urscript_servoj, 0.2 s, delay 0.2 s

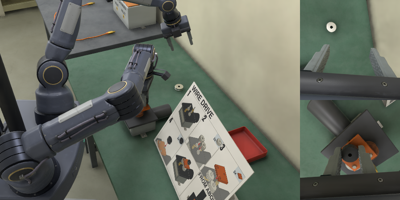R joints -27 80 53 65 -66 82 -85, 398 230 122, 0 0 -100, -21 -98 0, 29. L joints 19 22 2 80 -28 53 88, 545 442 254, 31 15 -94, 94 8 32, 72. Torso joints 579. Base. Camera 461 -808 1023, -3 76 -65, 100 4 0
servoj([-0.4744, 1.3971, 0.9285, 1.1296, -1.1453, 1.4364, -1.4916]) # right
rq_move(188) # right
servoj([0.3286, 0.3893, 0.0392, 1.4037, -0.4824, 0.9238, 1.5309]) # left
rq_move(88) # left
set_torso([0.579])
set_base([0.000, 0.000, 0.0000])

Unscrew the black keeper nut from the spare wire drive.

servoj([-0.4687, 1.4100, 0.9525, 1.1258, -1.1669, 1.4513, -1.7744]) # right
rq_move(154) # right
servoj([0.3289, 0.3899, 0.0389, 1.4046, -0.4827, 0.9225, 1.5313]) # left
